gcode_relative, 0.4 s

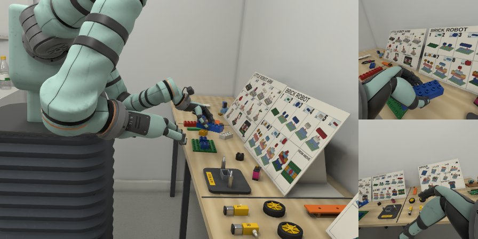R 314 -437 263, 20 82 -53, 97 -24 0, 81, tips 13 -10 103, 18 89 104, 3 90 105. L 513 78 131, 55 -39 -74, -58 -82 0, 28, tips 13 -18 104, 18 -58 106, 4 -59 106. Base. Camera 305 -1021 464, 8 96 -28, 100 -7 7

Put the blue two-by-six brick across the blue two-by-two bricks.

T1 G91 G1 X-0.5 Y1.3 Z0.7
T2 G91 G1 X-0.7 Y0.9 Z0.7 A0.3 B0.1 C0.0 S13.0
M100 (base) -9.0 63.1 -5.9
